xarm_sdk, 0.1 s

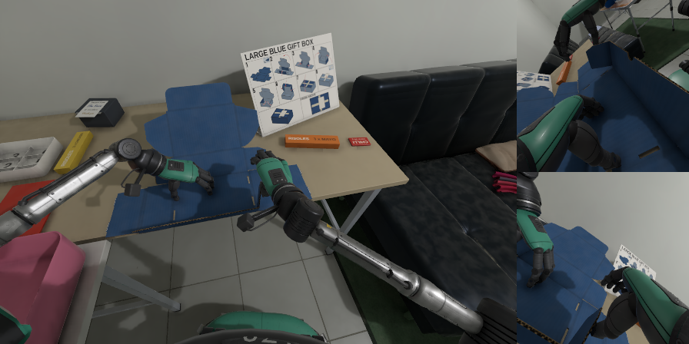R 473 27 892, 52 25 -82, 77 27 57, 72, tips 13 5 124, 21 91 126, 4 93 125, -12 91 122, -27 93 108. L 457 226 816, 1 -1 -100, -29 96 -1, 84, tips 16 3 124, 21 -96 125, 4 -95 125, -12 -97 121, -28 -97 106. Base. Head 3 45. Camera 117 4 1332, 65 4 -76, 6 -100 -1
right.set_servo_cartesian([473.4, 26.6, 892.4, 144.9, -3.2, 111.4])
right.set_gripper_position(638)
right.move_thumb(13.1, 4.9, 124.0)
right.move_index(20.9, 91.2, 126.1)
right.move_middle(4.3, 92.7, 125.2)
right.move_ring(-12.5, 90.5, 121.7)
right.move_little(-27.3, 92.6, 108.0)
left.set_servo_cartesian([457.1, 226.1, 816.3, -179.3, 0.2, -162.9])
left.set_gripper_position(743)
left.move_thumb(15.6, 3.5, 124.3)
left.move_index(20.7, -95.9, 125.2)
left.move_middle(4.4, -95.0, 124.6)
left.move_ring(-12.3, -96.6, 121.5)
left.move_little(-27.5, -97.3, 106.0)
base.move(0.0, 0.0, 0.0)
head.move(3.5, 44.6)

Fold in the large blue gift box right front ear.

right.set_servo_cartesian([457.4, 61.7, 893.1, 144.8, -3.2, 111.4])
right.set_gripper_position(239)
right.move_thumb(17.1, 45.9, 117.0)
right.move_index(19.9, 72.2, 125.1)
right.move_middle(4.3, 82.7, 124.2)
right.move_ring(-12.5, 87.5, 121.7)
right.move_little(-27.3, 89.6, 109.0)
left.set_servo_cartesian([455.5, 227.3, 807.2, -179.2, -0.1, -162.9])
left.set_gripper_position(740)
left.move_thumb(14.5, 1.7, 124.3)
left.move_index(20.7, -96.2, 125.9)
left.move_middle(4.4, -98.0, 125.6)
left.move_ring(-12.3, -96.7, 121.5)
left.move_little(-27.4, -96.5, 106.0)
base.move(-0.1, 0.0, 0.0)
